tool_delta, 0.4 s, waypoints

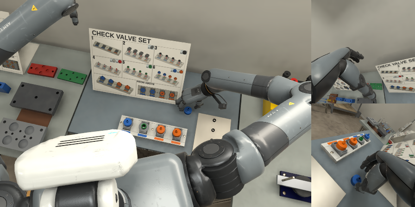R 146 977 434, 0 100 -1, -100 0 -3, 45, tips 17 16 123, 26 77 125, 6 77 124, -13 40 67. L -243 526 563, 0 100 0, 21 0 -98, 96, tips 17 13 122, 29 -106 123, 6 -107 125, -18 -107 121. Camera 1032, 0 91 42, 100 0 0

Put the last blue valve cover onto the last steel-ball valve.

R498497506500500500499t500500500i500499500m500500500r500500500 L500500500
